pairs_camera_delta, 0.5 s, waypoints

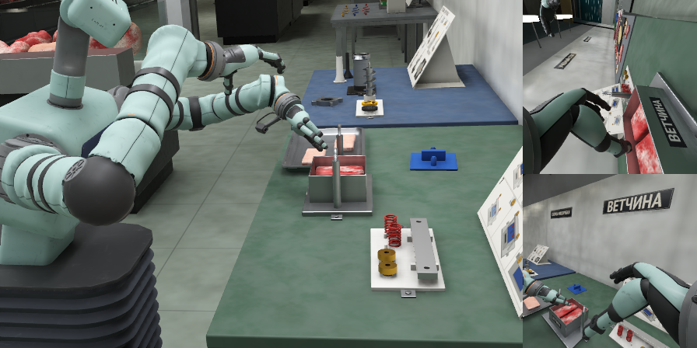R -16 -172 1246, 24 40 88, 89 -45 -5, 81, tips 13 -10 103, 18 89 104, 3 90 105. L 135 -62 1564, 67 74 0, -5 4 100, 42, tips 13 -2 104, 13 -77 105, 5 -37 62. Base. Camera 558, -6 -95 -31

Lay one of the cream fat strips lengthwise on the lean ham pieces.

R: position x=+0 y=+0 z=+0 | L: position x=-50 y=-9 z=+115 rotation rx=+4.2 ry=-31.6 rz=-3.6 grip=+1 thumb thumb_x=+0 thumb_y=+1 thumb_z=+0 index index_x=+0 index_y=+0 index_z=-1 middle middle_x=+0 middle_y=+0 middle_z=-1 | base forward=+0 left=+0 turn_left=+0.0
